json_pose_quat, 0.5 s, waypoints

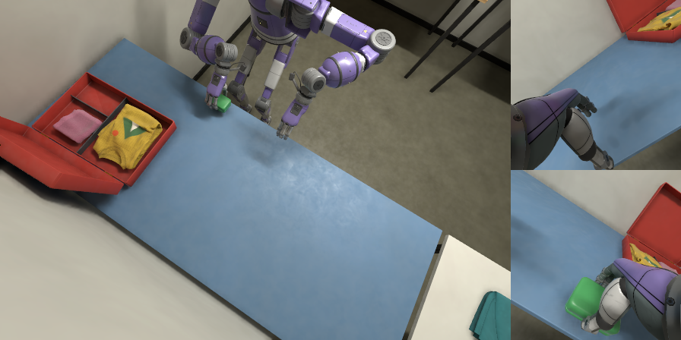R 444 27 849, -1 7 -100, 100 -2 -1, 60, tips 15 8 125, 21 84 125, 4 84 125, -13 84 122. L 430 351 928, -1 0 -100, -100 1 1, 84, tips 15 3 124, 21 -97 126, 4 -96 125, -13 -97 122. Base. Camera 990 457 1899, -31 -11 -94, -52 85 8
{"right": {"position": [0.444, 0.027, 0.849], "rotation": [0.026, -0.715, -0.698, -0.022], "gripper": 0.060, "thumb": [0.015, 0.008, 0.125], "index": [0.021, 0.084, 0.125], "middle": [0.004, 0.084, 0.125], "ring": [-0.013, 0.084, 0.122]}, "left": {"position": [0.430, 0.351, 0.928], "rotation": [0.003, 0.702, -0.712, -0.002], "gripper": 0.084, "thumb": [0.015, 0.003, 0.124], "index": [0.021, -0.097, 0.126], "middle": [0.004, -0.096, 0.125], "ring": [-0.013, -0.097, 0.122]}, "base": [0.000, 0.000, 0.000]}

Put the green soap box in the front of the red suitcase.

{"right": {"position": [0.472, -0.062, 0.923], "rotation": [0.026, -0.753, -0.657, -0.025], "gripper": 0.046, "thumb": [0.015, 0.028, 0.123], "index": [0.021, 0.071, 0.124], "middle": [0.004, 0.077, 0.124], "ring": [-0.012, 0.082, 0.122]}, "left": {"index": [0.021, -0.097, 0.125], "middle": [0.004, -0.097, 0.125]}}
